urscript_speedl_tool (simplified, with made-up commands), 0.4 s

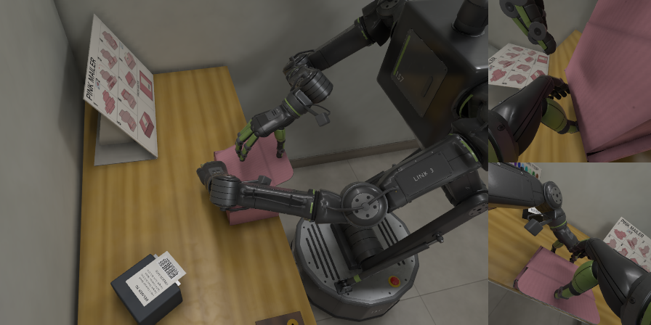R 72 751 653, -13 98 -18, -95 -17 -24, 90, tips 15 -6 124, 21 99 125, 4 99 125, -12 100 121, -28 100 105. L -42 868 629, -8 98 16, 25 18 -95, 65, tips 15 -7 124, 21 -86 125, 4 -87 126, -12 -87 122, -28 -90 109. Base. Camera 1680, 3 77 64, 100 -4 0

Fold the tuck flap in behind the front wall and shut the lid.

right: speedl(in_tool([-0.021, -0.069, 0.140, 0.33, 0.00, 0.05]), a=5)
right: rq_move(15)
right: set_thumb([0.000, 0.000, 0.000])
right: set_index([0.000, 0.000, 0.000])
right: set_middle([0.000, 0.000, 0.000])
right: set_ring([0.000, 0.000, 0.000])
right: set_little([0.000, 0.000, 0.000])
left: speedl(in_tool([0.001, 0.000, -0.001, 0.00, 0.00, 0.00]), a=5)
left: rq_move(80)
left: set_thumb([0.000, 0.000, 0.000])
left: set_index([0.000, -0.002, 0.002])
left: set_middle([0.000, 0.000, 0.000])
left: set_ring([0.000, 0.000, 0.000])
left: set_little([0.000, 0.000, 0.000])
set_base([0.000, 0.000, 0.000])
